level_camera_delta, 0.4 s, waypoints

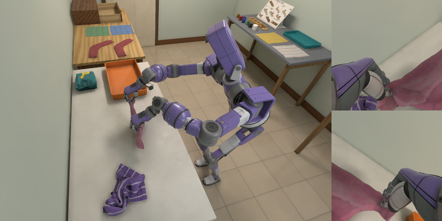R -185 874 931, -13 99 -4, -95 -14 -28, 1, tips 16 34 124, 22 49 125, 4 49 126, -13 47 122. L -121 875 714, -13 99 -4, 95 14 28, 1, tips 15 -35 125, 21 -50 126, 6 -53 126, -12 -47 121. Base. Camera 1034, 4 71 70, 100 -5 0

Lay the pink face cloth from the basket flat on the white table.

R424572477503500493499t504535484i497479490m501488493r500500500 L423572477503500493499t505464483i498522489m499512494r500500500 B500500500
